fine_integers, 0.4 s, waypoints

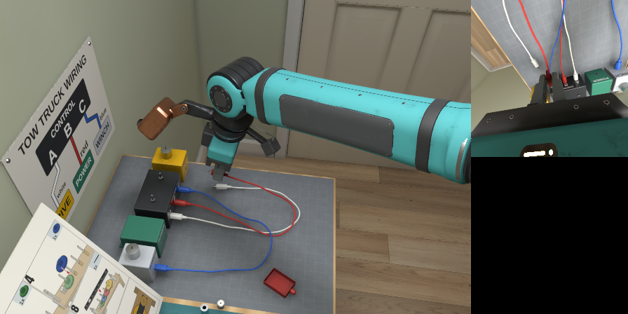R 489 -562 109, 15 -9 -98, 47 88 -1, 12. Camera 601 22 780, -17 -67 -73, -97 24 0
48903,-56176,10907,7164,28822,-725,1156

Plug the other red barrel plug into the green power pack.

57266,-48141,8742,6070,29058,-564,0
